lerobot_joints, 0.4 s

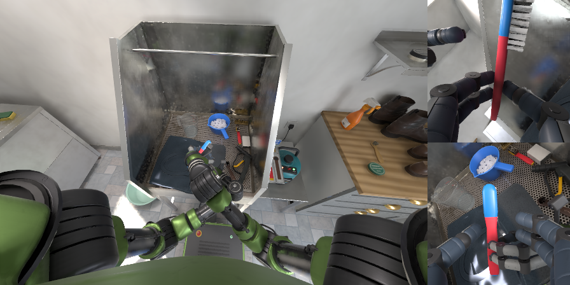R joints -59 -1 135 -29 -67 161, 427 82 1094, 70 -8 -71, -43 -84 -34, 41, tips 0 -30 145, 12 29 146, -12 28 146. L joints -53 -2 93 -77 -100 119, 430 121 1021, 38 84 38, 59 9 -80, 6, tips 0 11 144, 12 -12 146, -12 -12 146. Torso joints 655. Base. Head 5 55. Camera 104 6 1650, 57 5 -82, 9 -100 0
{"right_j1.pos": -58.8, "right_j2.pos": -1.3, "right_j3.pos": 134.5, "right_j4.pos": -29.2, "right_j5.pos": -67.2, "right_j6.pos": 160.9, "right_grip.pos": 33, "right_thumb_x.pos": 0.0, "right_thumb_y.pos": -29.9, "right_thumb_z.pos": 145.5, "right_index_x.pos": 11.5, "right_index_y.pos": 28.9, "right_index_z.pos": 146.4, "right_middle_x.pos": -11.5, "right_middle_y.pos": 28.2, "right_middle_z.pos": 146.2, "left_j1.pos": -53.1, "left_j2.pos": -1.7, "left_j3.pos": 93.3, "left_j4.pos": -77.2, "left_j5.pos": -99.7, "left_j6.pos": 119.1, "left_grip.pos": 5, "left_thumb_x.pos": 0.0, "left_thumb_y.pos": 11.1, "left_thumb_z.pos": 144.5, "left_index_x.pos": 11.5, "left_index_y.pos": -11.5, "left_index_z.pos": 146.2, "left_middle_x.pos": -11.5, "left_middle_y.pos": -12.0, "left_middle_z.pos": 145.9, "t1.pos": 655.4, "forward.pos": 0.0, "left.pos": 0.0, "turn_left.pos": 0.0, "pan.pos": 4.9, "tilt.pos": 55.0}

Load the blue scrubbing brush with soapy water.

{"right_j1.pos": -57.2, "right_j2.pos": -1.1, "right_j3.pos": 133.8, "right_j4.pos": -24.1, "right_j5.pos": -63.7, "right_j6.pos": 159.9, "right_grip.pos": 33, "right_thumb_x.pos": 0.0, "right_thumb_y.pos": -29.9, "right_thumb_z.pos": 145.3, "right_index_x.pos": 11.5, "right_index_y.pos": 29.2, "right_index_z.pos": 146.8, "right_middle_x.pos": -11.5, "right_middle_y.pos": 28.5, "right_middle_z.pos": 146.3, "left_j1.pos": -53.1, "left_j2.pos": -1.7, "left_j3.pos": 93.4, "left_j4.pos": -77.3, "left_j5.pos": -99.7, "left_j6.pos": 119.1, "left_grip.pos": 0, "left_thumb_x.pos": 0.0, "left_thumb_y.pos": -3.4, "left_thumb_z.pos": 137.7, "left_index_x.pos": 11.5, "left_index_y.pos": 0.7, "left_index_z.pos": 140.9, "left_middle_x.pos": -11.5, "left_middle_y.pos": -0.4, "left_middle_z.pos": 141.4, "t1.pos": 655.4, "forward.pos": 0.0, "left.pos": -0.1, "turn_left.pos": 0.0, "pan.pos": 4.8, "tilt.pos": 55.0}
